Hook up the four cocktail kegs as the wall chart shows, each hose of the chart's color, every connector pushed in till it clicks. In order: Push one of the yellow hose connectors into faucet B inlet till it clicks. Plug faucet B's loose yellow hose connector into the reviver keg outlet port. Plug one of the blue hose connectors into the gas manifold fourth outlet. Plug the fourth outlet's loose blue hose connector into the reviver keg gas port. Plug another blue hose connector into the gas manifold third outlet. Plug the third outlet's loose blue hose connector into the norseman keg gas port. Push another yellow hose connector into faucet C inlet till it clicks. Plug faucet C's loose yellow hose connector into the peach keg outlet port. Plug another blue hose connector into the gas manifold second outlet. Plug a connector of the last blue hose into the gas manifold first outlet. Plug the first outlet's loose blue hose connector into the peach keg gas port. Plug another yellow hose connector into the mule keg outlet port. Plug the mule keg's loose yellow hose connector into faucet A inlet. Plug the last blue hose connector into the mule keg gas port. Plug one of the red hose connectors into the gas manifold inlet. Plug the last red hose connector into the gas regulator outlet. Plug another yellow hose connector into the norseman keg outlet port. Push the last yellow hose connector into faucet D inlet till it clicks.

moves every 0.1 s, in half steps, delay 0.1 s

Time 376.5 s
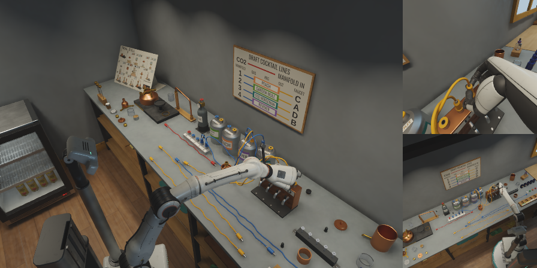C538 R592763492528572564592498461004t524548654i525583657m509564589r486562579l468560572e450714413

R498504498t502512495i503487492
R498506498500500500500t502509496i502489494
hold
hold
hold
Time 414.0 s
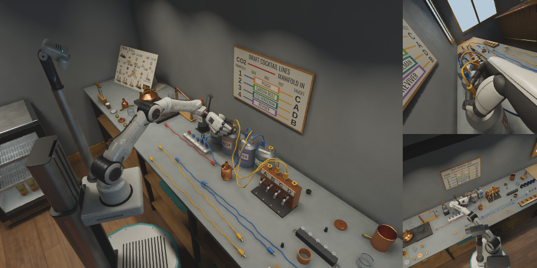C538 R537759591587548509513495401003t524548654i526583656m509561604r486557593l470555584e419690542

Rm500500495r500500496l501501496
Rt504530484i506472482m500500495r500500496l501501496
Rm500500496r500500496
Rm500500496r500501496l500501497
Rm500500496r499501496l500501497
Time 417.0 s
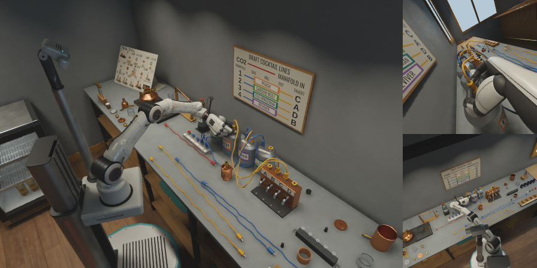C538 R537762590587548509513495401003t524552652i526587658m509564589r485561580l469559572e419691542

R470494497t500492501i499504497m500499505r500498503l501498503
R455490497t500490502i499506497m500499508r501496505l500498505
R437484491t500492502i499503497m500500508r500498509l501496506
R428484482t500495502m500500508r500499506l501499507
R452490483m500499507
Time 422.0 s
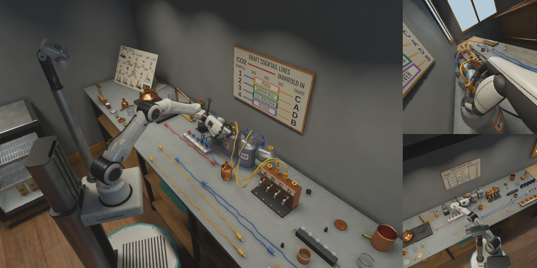C538 R535764589587548510514495401001t530551652i526583655m509564589r485561580l469559572e419690541

R489534493
R489534495
hold
R491530495
R495512492
R499494488
R501490488
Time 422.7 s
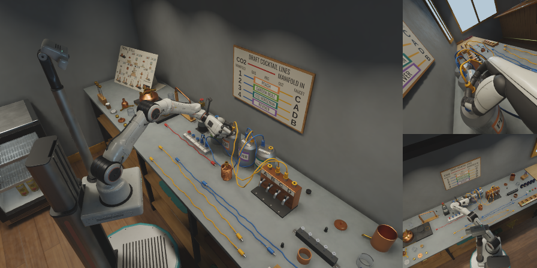C538 R535763588587549509513495401001t529551652i526583656m509564589r485561580l469559572e418689541

hold
hold
hold
hold
R498496496t501516492i504482490
R498496498t500502499i500498499
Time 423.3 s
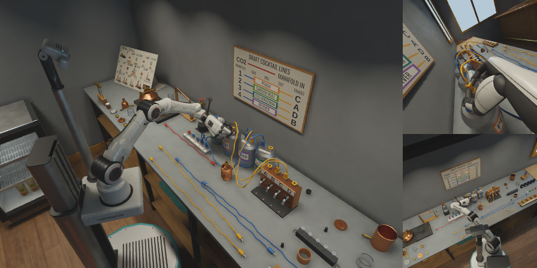C538 R535763588587548509513495401001t528551653i525584656m509564589r485561580l469559572e418688541

Rt500499500i499500500
R500496498t500499500i499501500
R496498498t500499500i500501500
R488498497t500498500i500502499
R475494495t499491502i499508499m500499505r500499502l500499502
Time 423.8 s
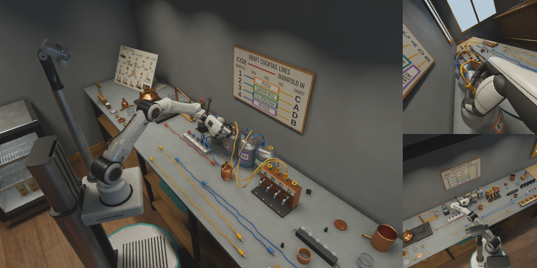C538 R535763588587548509513495401006t528548653i525587657m509564589r485561580l469559572e418688541

R461488492t498490501i499509499m500498510r501497508l501497507
R440484487t497494501i499506500m500497511r500498505l501498505
R429486480t498498500i500501500m500500509r500496506l501498507
R454490485m500501506r500497505l501499506
R485496492t499500500m500501504l501499505
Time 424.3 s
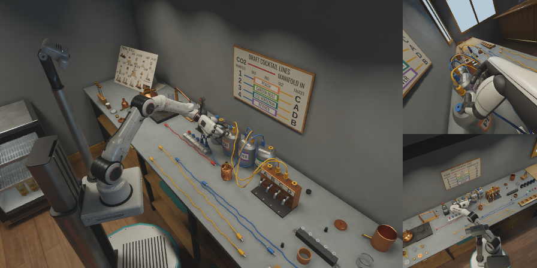C538 R521760585587548510514495401018t525539654i524595656m509562602r486557588l469556581e411677538

Rr500500503
Rr500501502
R496496496r500501502
R487482491502504504500r500501502
R478468484505506509500
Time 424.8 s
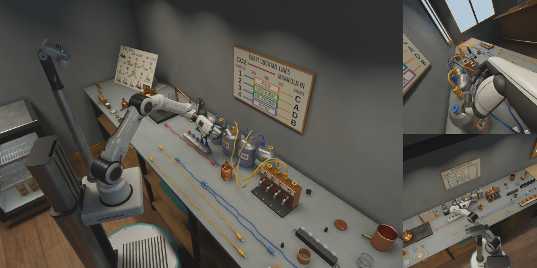C538 R520760584587548509513495401018t524539655i524594656m509562605r486557593l470555584e410676538

R473466477508510515500
R475478471511514523500
R478490468511516527500
R482494466513518529500
R482498464514518531500
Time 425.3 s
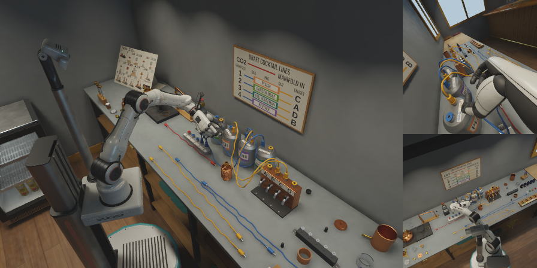C538 R513755578578563504501505400018t524539655i524594656m509562605r486557594l470555584e409669531

R482500464514518531500
R482502462514518531500
R482502462515518528500
R481500458515518528500
R477498454514518531500
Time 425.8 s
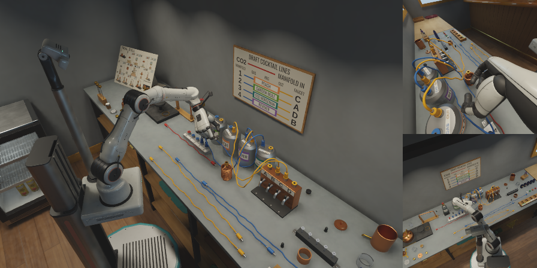C538 R507756568558581502481516403018t524539655i524594656m509562605r486557594l470555584e411664524

R475496453514516531500
R472494447514518531500
R469494443513518529500
R467492441514518531500
R465490442514518531500
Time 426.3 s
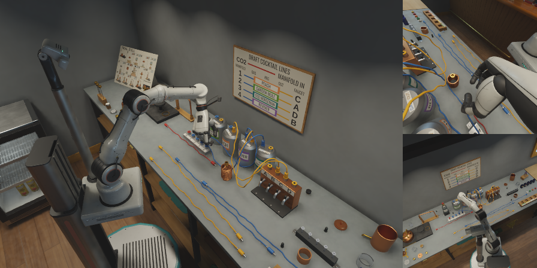C538 R499756555534594506460520411018t524539655i524594656m509562605r486557594l470555584e413659514

R465490440514518531500
R467492439514516531500
R469494439514516531500
R471494443511518529500
R471496443512518531500
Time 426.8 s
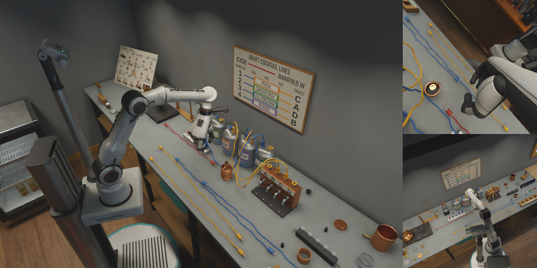C538 R489754540509598516441518421018t524539655i524594656m509562605r486557594l470555584e415656504

R474498445512518531500
R474502445513518529500
R474502445513518529500
R474500449511516529500
R475500455511514525500
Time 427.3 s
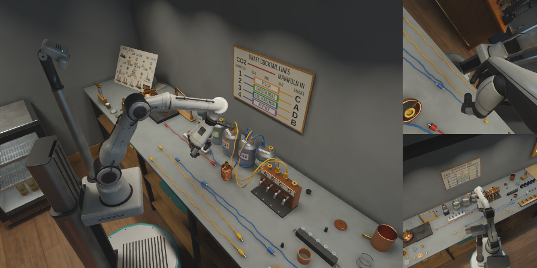C538 R481753527486595529425509434018t524539655i524594656m509562605r486557594l470555584e420657496

R477502460508512521500
R480500464506508517500
R485500472506506513500
R490500485
hold
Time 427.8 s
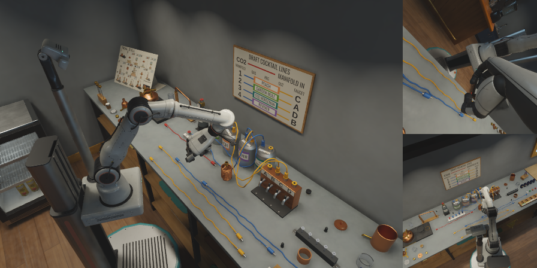C538 R475753518474589538418501442018t524539655i524594656m509562605r486557594l470555584e422657491

R498498498498500500500
R498498498
hold
hold
R498500498
hold
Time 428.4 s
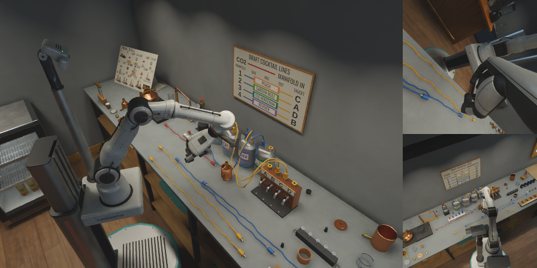C538 R475753518474589537418500442018t524539655i524594656m509562605r486557594l470555584e422657491

hold
hold
R498502498
R498512498e500512500
R498524498e500528500
R498536498e500540500
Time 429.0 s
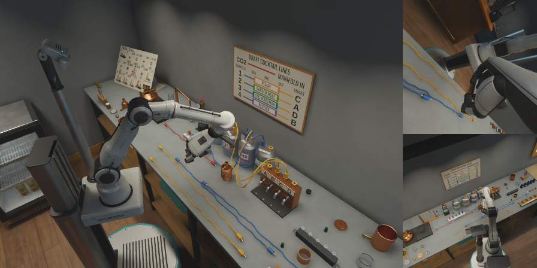C538 R475756518474589537418500442018t524539655i524594656m509562605r486557594l470555584e423660491

R498544498e502542500
R498552498e504544502
R498546498e502542500
R498540498e500542500
R498536498e500542500
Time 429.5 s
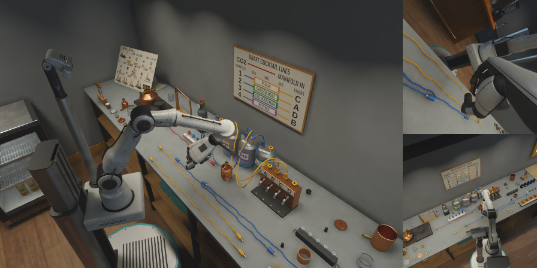C538 R475768518474589537418500442018t524539655i524594656m509562605r486557594l470555584e423672491

R498538498e500542500
R498540498e500542500
R498540500e502542500
R498540500e502542500
R498538498e500540500
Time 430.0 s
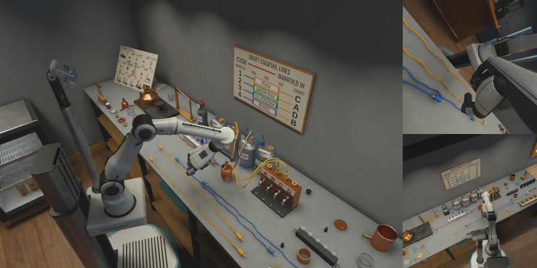C538 R475780518474589537418500442018t524539655i524594656m509562605r486557594l470555584e423683491

R498538498e500542500
R498540498e502544500
R500534498e500542500
R500524498e498536500
R498510498e498520500
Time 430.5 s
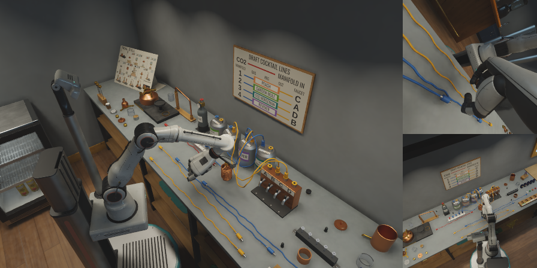C538 R475790518474589537418500442018t524539655i524594656m509562605r486557594l470555584e423694491

R498502498
hold
hold
hold
R513496511
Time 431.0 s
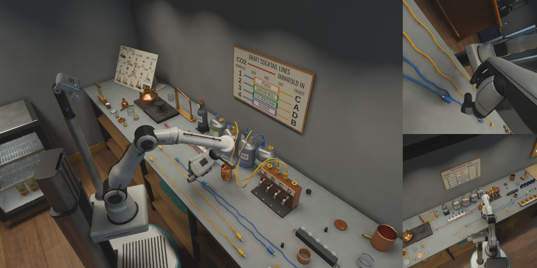C538 R475791518474589537418500442018t524539655i524594656m509562605r486557594l470555584e422695491

R527492523
R533500528
R533512526
R522524516
R506528503
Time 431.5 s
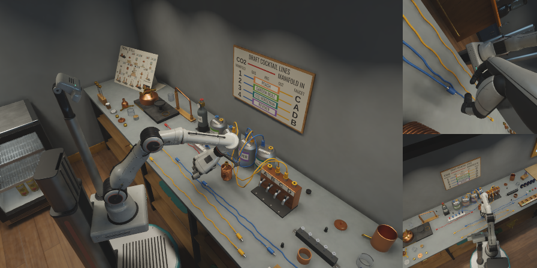C538 R482792524473589536419499442018t524539655i524594656m509562605r486557594l470555584e430701495

R500518498502500500500
hold
R500500498
hold
R498504498t500503500i500497500
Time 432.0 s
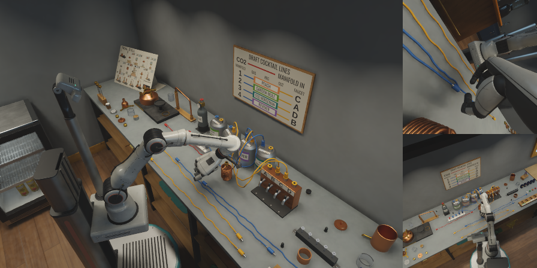C538 R483796524473589537419500442018t524539655i524594656m509562605r486557594l470555584e431702495

R499528494506500503500t500505500i500495500
R501554492513500509500
R501558492511500507500i500496500
R500540498506500501500t500501500i500498500
R502522504502500500500t500497500i500499500
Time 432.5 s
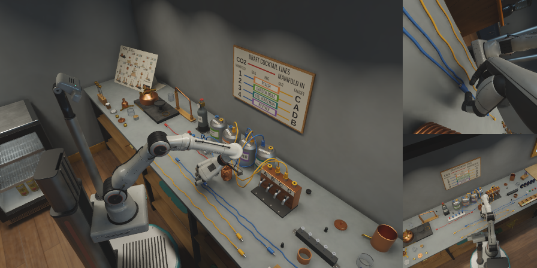C538 R483806524469585543419500442010t524544655i525589657m509562605r486557594l470555584e436707494

R509514507t501504498i501494498m500500498r500500498l500500499
R511508509t500501500i500499500m500500501r500500501l500500501
R509506509t501505498i501495498m500500499r500500499l501500499
R504508504t500499501i500502501m499500502r500500501l501500501
R500512498
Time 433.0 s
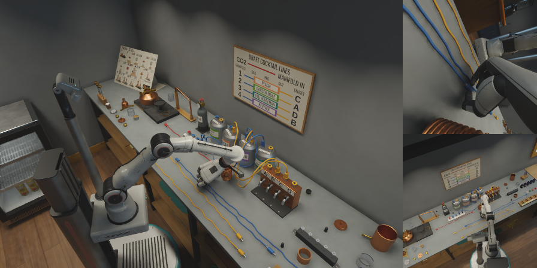C538 R485810526469585543419500442006t525547653i526585655m509562604r486557593l470555584e438711496

Ri499503501m500500501
hold
Ri499504502
hold
Rt500502501i500500502
Rt500505501i500497502
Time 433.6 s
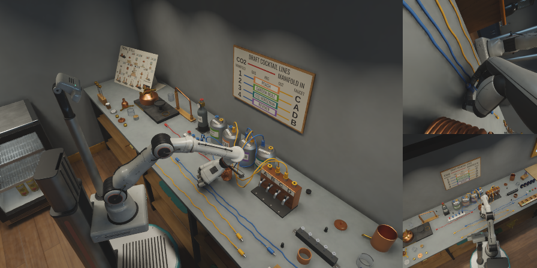C538 R485810526469585543419500442007t524546654i525586655m509562605r486557594l470555585e438711496

R498502498
R498502498t501500500i500501501
R498502500t502509496i502492496m500500498r500501498l500500498
Rt502518491i503483491m500499495r500500496l500500496
Rt503524487i504477487r500500496l501500496
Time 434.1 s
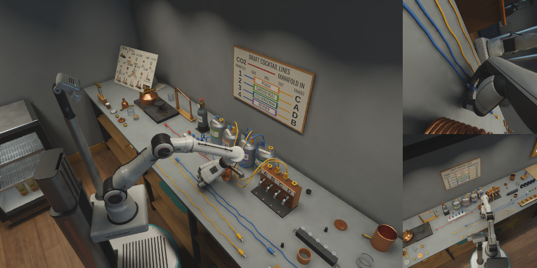C538 R485810526469585543419500442002t524550654i526585656m509562604r486557593l470556583e438711496

R498500498t503523488m500500495r500500496l501501496
Rm500500495r500500496l501501496
Rm500500496r500500496
Ri500477487m500500496r500501496l500501497
R500500496m500500496r500501496l500501497
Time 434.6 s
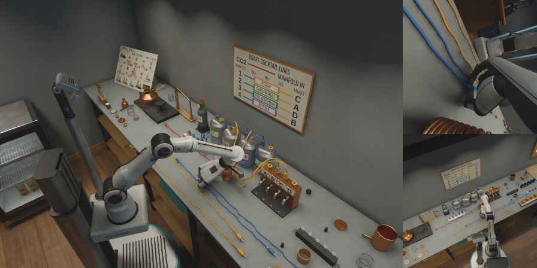C538 R485810526469585543418499442000t523552653i530584656m509561596r486557586l470557577e438711496

R498482498m500500496r499501496l500501497
R494458501t506522488i503476486m500501497r499501497l500501497
R494440501t505519491i503479489m500501497r499501497
R489440507502498498500t505515493i502483491m500501497r500501497l500501497
R470448523505496493500t504512495i501486493m500501497r500502498l500501498
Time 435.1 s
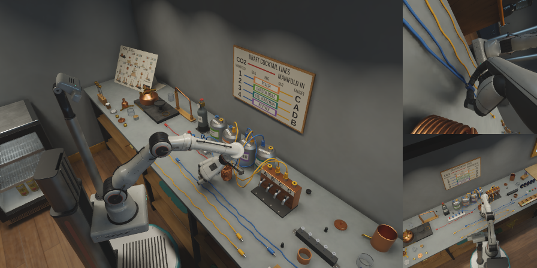C538 R485801526470585543419500442000t522552654i527585657m509562590r486558580l469558573e434706495

R451456544509494489500t504515493i502483491m500502498l500501499
R441470563505494487500t504518491i503481490m500502500r499502500
R438480577499492490500t504520489i504479488l500500501
R437486586495492492500t505523488i505477487m500500501
R439486585493492493500t505524487i505476486
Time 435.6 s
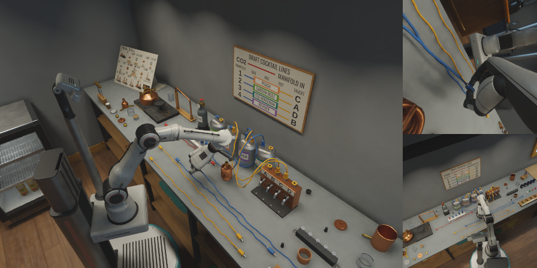C538 R471792542476587544423510437002t523551654i525584657m509564588r485561579l468560572e419695500

R439486585491492493500l501500500
R439486585491492493500
R443486583493494493500t504521489i504478487
R443484585495492492500t505524487i505476485
R444484589493490489500t504523488
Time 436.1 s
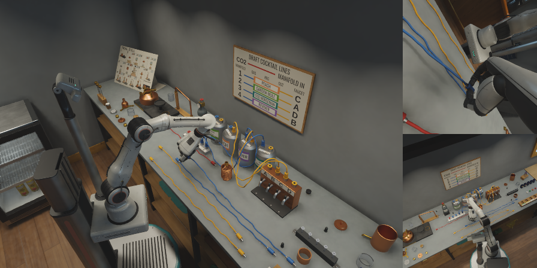C538 R455789565480592534428510431001t522552654i529584657m509564589r485561579l468560572e410693509

R448484588492490485500t504520489i501479487
R448484590494490483500t505521489r500501499
R452482592494488479500
R458482591493488473500t505523487i504476485
R461482587495488470500
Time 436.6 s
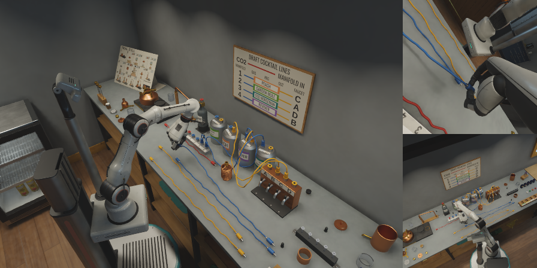C538 R442786590493597524438515423002t522551654i526584657m509564589r485561579l468560572e403696522

R469484578496486468500t505523488
R476484571496486468500
R478484573496486468500
R478484571496486468500
R478486569494486466500
